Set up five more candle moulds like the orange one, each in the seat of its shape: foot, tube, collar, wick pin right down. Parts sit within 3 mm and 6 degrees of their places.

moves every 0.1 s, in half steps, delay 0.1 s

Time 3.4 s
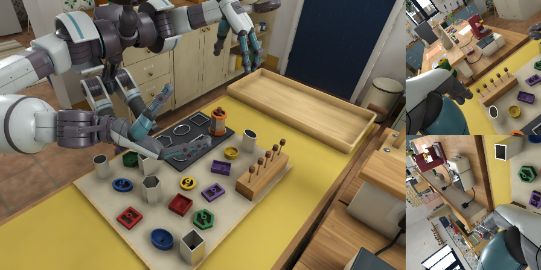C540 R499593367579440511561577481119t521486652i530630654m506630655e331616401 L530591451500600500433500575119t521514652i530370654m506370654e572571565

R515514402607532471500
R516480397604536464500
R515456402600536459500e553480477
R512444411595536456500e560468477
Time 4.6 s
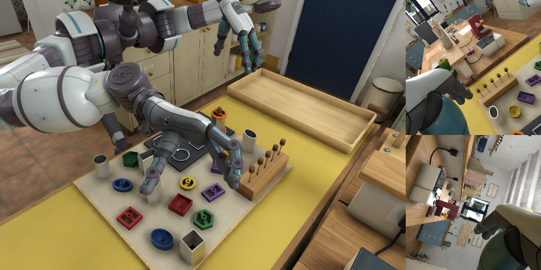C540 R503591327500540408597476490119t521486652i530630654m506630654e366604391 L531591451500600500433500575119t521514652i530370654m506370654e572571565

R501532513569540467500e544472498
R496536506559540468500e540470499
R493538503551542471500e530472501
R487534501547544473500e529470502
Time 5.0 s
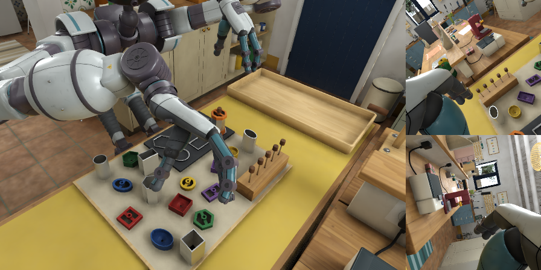C540 R502600329491572431584468455119t521486652i530630654m506630654e374598391 L531591451500600500433500575119t521514652i530370654m506370654e572571565

R486532501542546475500e529476502
R486528501538546476500e525476503 Le500500500
R486524503534546478500e522474502
R484522504531546479500e526476505
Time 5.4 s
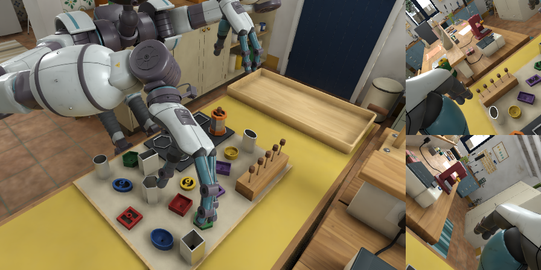C540 R498607331487591462554474420119t521486652i530630654m506630654e379593392 L531592451500600500433500575119t521514652i530370654m506370654e572571565

R484514504525548482500e521478505
R484512504523546482500e521478505
R485510506519544484500e523478504
R483508507518544486500e519478505
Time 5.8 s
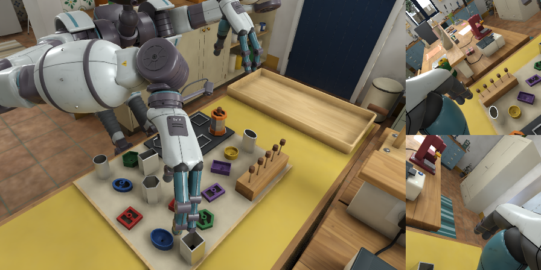C540 R495610333490598481521483404119t521486652i530630654m506630654e383588392 L531592451500600500433500575119t521514652i530370654m506370654e572571564

R485502506515542488500e519476505
R485500506513540489500e515482505
R483500507512536491500e517480504
R483502507510534494500e517484504
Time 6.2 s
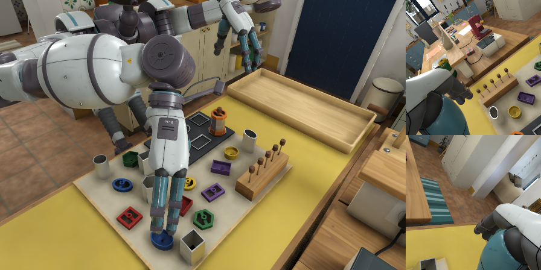C540 R492611334494599492495491401119t521486652i530630654m506630654e386584393 L530592451500600500433500575119t521514652i530370654m506370654e572571565

R487496505508532493500e517482504
R489496504506530493500e512488504
R487496505505528496500e512488504
R487496505503526497500e510486505
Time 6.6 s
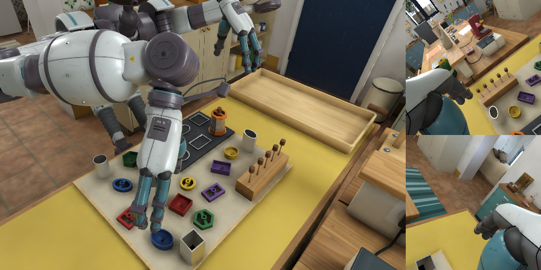C540 R489610336498600498473497404119t521486652i530630654m506630654e389581394 L531591451500600500433500575119t521514652i530370654m506370654e572571565

R489496504503522497500e510490503
R492496501503518497500e510490503
R494496502502516499500e506492504
R493498503502512499500
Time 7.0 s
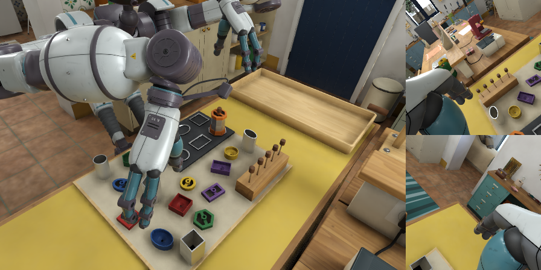C540 R487610336500600499459499409119t521486652i530630654m506630654e390579395 L531592451500600500433500575119t521514652i530370654m506370654e572571565

R497496503502510499500
R496500501
R498500501500504500500
hold
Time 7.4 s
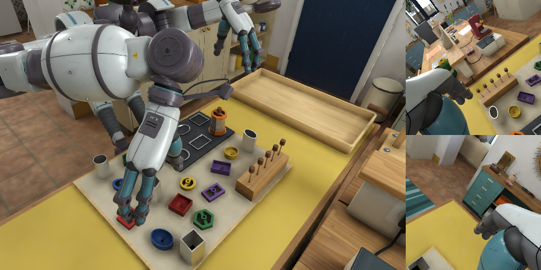C540 R486609337500600500454500411119t521486652i530630654m506630654e391579395 L531592451500600500433500575119t521514652i530370654m506370654e572571565

hold
R500512500t500501500i500499500m500499500 L520500518
R500522500t500504501i500496501m500496500 L543500539
R501524502t500507501i500493501m500492500e493506498 L568500557500502500500
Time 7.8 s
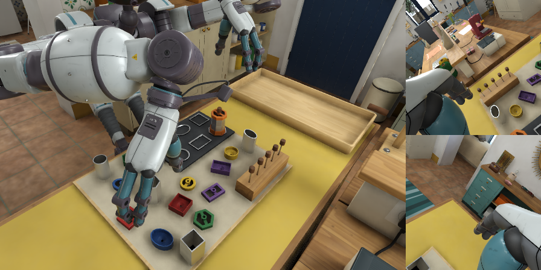C540 R486612337500600500454500411119t522488652i530628654m506629654e391581394 L534592455500600500433500575119t521514652i530370654m506370654e573573569

R501520504t500509501i500491501m500490500e493502498 L578500568e512528592
R500526504t500510500i500490500m500489500 L583500575500502500500e509528600
R499536503t500510500i500490500m500490500 L583498575500502500500
R499542498t500511500i500490500m500489500 L584500572500502500500
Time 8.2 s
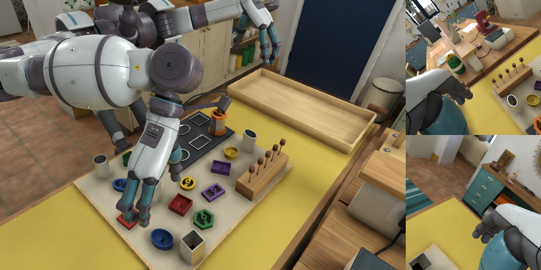C540 R486617337500600500454500411095t522500653i530615655m506616654e389582394 L551591470500600500435500576119t521514652i530370654m506370654e576579589

R501546497t500511500i500490500m500489500 L586502572
R502542499t500511500i500490500m500489500 L584500572500502500500e493532586
R500536500t500511500i500490500m500489500 L582500571e488522580
R498538501t500503500i500499500m500499500 L567500562
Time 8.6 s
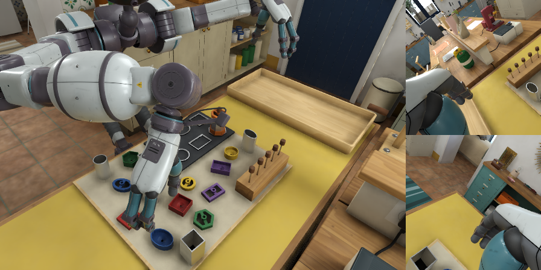C540 R486627337500600500454500411065t522515653i530601655m506600655e388587393 L571592486500600500436500577119t521514652i530370654m506370654e574586607

R498542501t500515499i500491499m500495499 L550498545
R499544498t500499500i500498500m500498500 L528500521
R501540497t500501500i500497500m500496500e497510499 L510500505502502499500
R502538499
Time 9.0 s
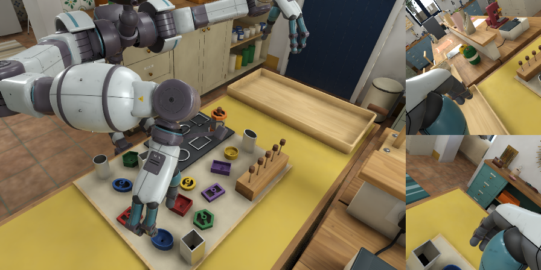C540 R486634337500600500454500411059t522518653i530598655m506598654e388590392 L576591491500600500436500577119t521514652i530370654m506370654e573589613

R500540500 L498500501
R500542500
R500540500
R500532500
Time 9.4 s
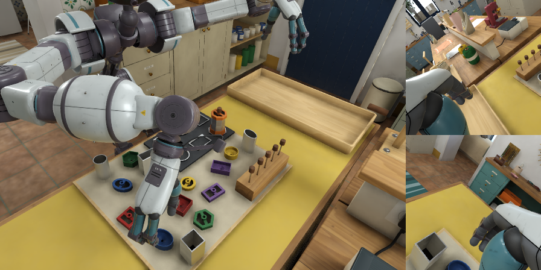C540 R487643337500600500454500411059t522518653i530597655m506597654e387594392 L576591491500600500437500577119t521514652i530370654m506370654e573589613

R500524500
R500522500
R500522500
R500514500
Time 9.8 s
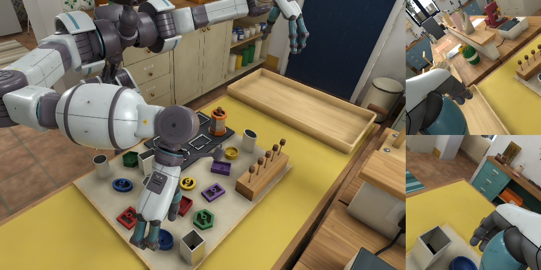C540 R487648337500600500454500411059t522518653i530597655m506597654e387596391 L576591491500600500437500577119t521514652i530370654m506370654e573589613

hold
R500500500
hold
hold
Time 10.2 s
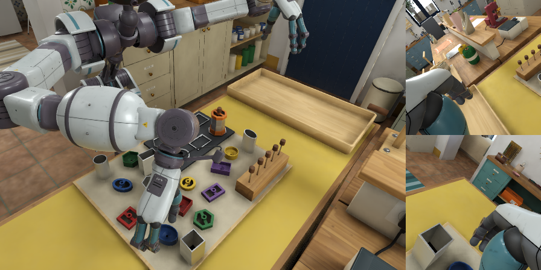C540 R487648337500600500454500411059t522518653i530597655m506597654e387597391 L576591491500600500437500577119t521514652i530370654m506370654e573589613

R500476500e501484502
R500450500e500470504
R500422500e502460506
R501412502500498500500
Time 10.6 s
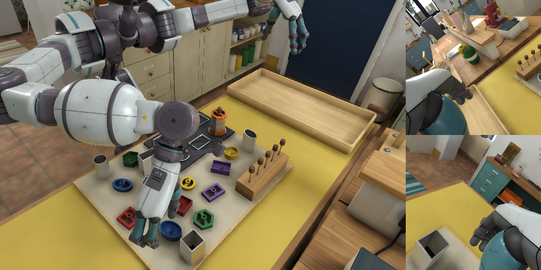C540 R486640337500600500454500411059t522518653i530597655m506597654e387592392 L576592491500600501437499577119t521514652i530370654m506370654e573589613

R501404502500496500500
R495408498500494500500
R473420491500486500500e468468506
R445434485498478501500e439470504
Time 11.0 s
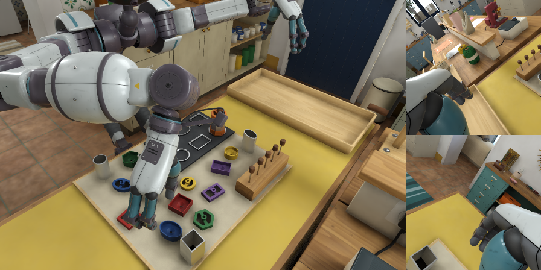C540 R485621337500600500459500409059t522518653i530597655m506597654e385585393 L576592491500600500437500577119t521514652i530370654m506370654e573589613

R421460479498476501500
R409482476500474500500
R406498474502474499500
R409502476500476500500e399518510
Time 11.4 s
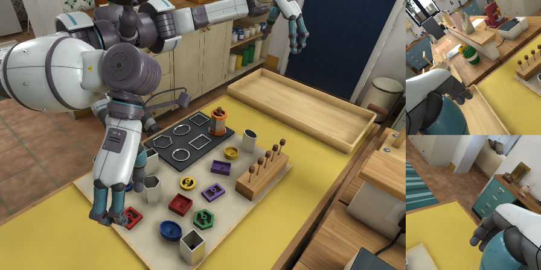C540 R465615331500600500479500402059t522518653i530597655m506597654e365585394 L575591491500600500437500577119t521514652i530370654m506370654e574589613

R424502481500480500500e414514512
R443498486500486500500e438508511
R471500492500492500500
hold
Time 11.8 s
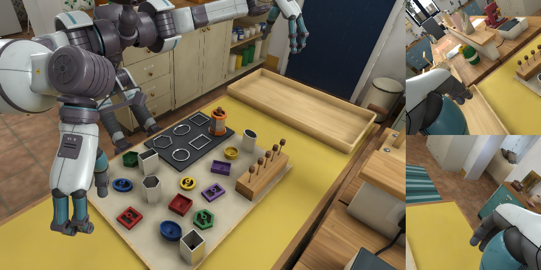C540 R454615329500600499487499401059t522518653i530597655m506597654e352587396 L575591491500600500437500577119t521514652i530370654m506370654e573589613

R502502499
hold
R503500501
R521498509500504500500
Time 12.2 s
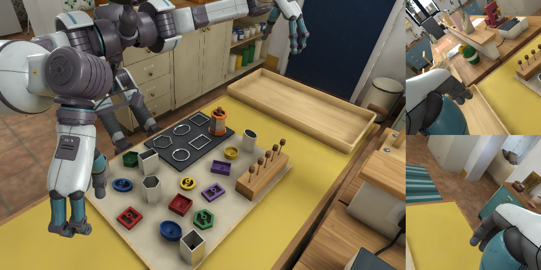C540 R455615329500600499487499401059t522518653i530597655m506597654e352587396 L576591491500600500437500577119t521514652i530370654m506370654e573589613

R546500519500508500500
R573500527500512500500
R586502533501514502500e580484490
R592506537501516502500e590480493
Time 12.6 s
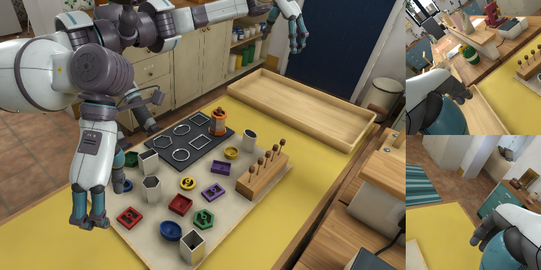C540 R468616334500600500480500402059t522518653i530597655m506597654e364585394 L576591491500600501437500577119t521514652i530370654m506370654e573589613

R589512536500516500500e590486495
R581530531500516500500e582500496
R569552527500516500500e571512496
R553574520500516500500e554522496
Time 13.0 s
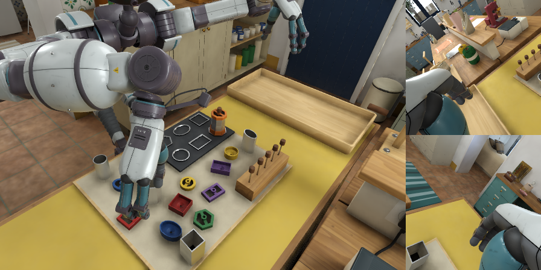C540 R486623341500600500467500406059t522518653i530597655m506597654e382585393 L576592491500600500437500577119t521514652i530370654m506370654e573589613

R538588515500516500500e543532494 Le501504497
R525592509500514500500e534536493
R517592504500514500500e524538495
R508580503500512500500e517536495
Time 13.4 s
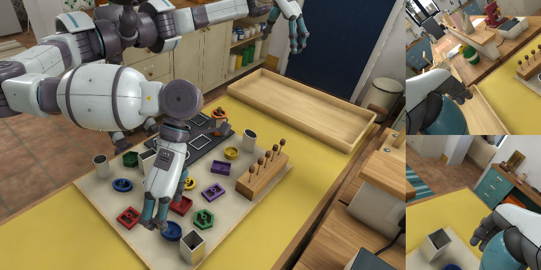C540 R491640343500600500458500409059t522518653i530597655m506597654e389592392 L576591491500600500437500577119t521514652i530370654m506370654e574589613

R503560503500510500500e514526497
R501530502
hold
hold
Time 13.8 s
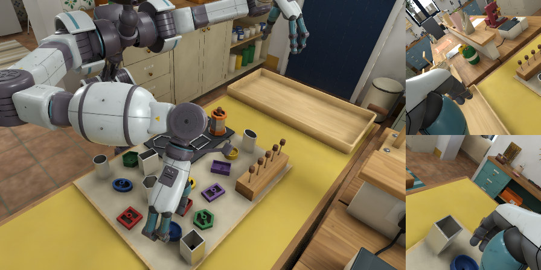C540 R491648343499600500454500411059t522518653i530597655m506597654e391595392 L576592491500600500437500577119t521514652i530370654m506370654e574589613

hold
R497518499t500501500i500498500m500499500
R497536499501500502500t500504500i500495500m500495500
R498542501i500495500
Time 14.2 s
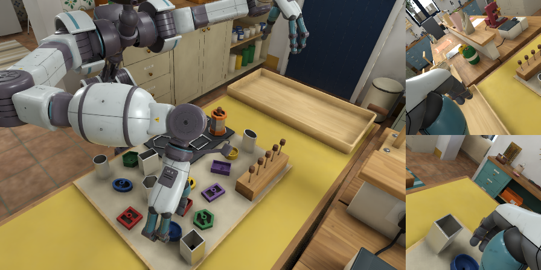C540 R491652343499600500454499411056t522519653i530595655m506596654e390597391 L576591491500600500437500577119t521514652i530370654m506370654e574589613

R500530500t500504500i500495500m500495500
R500518500t500504500i500494500m500495500
Rt500504500i500494500m500495500
Rt500504500i500494500m500495500
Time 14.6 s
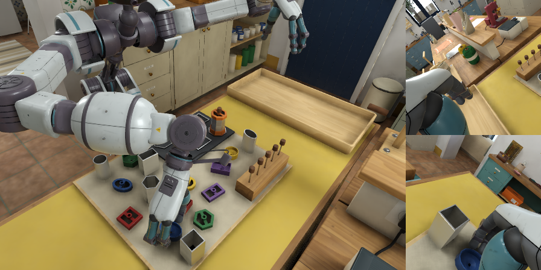C540 R491656343499600500454499411044t522524653i530588655m506589654e391599391 L576591491500600500437500577119t521514652i530370654m506370654e574589613

Rt500504500i500494500m500495500
Rt500504500i500494500m500495500
Rt500499500i500499500m500495500
Rt500503499i500497499m499500500
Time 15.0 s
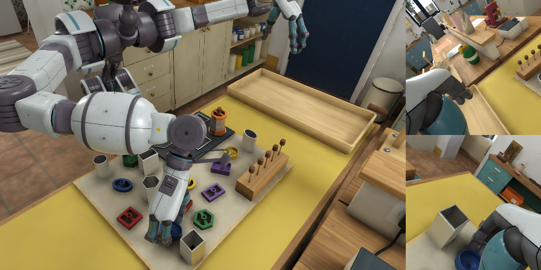C540 R491656343499600500454499411038t522525654i530584655m506584655e391599391 L576591491500600500437500577119t521514652i530370654m506370654e574589613

R499496503t500509498i500494498m500500499
R500474504500496500500t501515498i500491498m500498499
R500448511500490500500t501516498i500490498m500496499e490472502
R500426532500478500500e475458503
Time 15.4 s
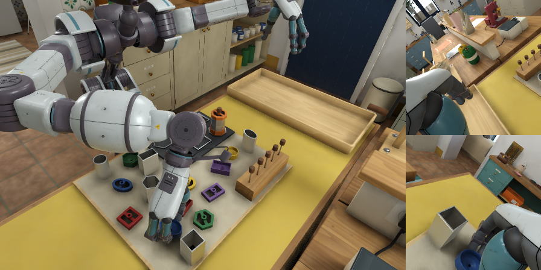C540 R491649345499600500459499409036t521528653i530584655m506584654e389597391 L576592491500600501437499577119t521514652i530370654m506370654e574589613

R501422558500470500500t501514497i500489497m500495498
R501430579500466500500
R500452592500464500500
R502474603502464499500e462488502
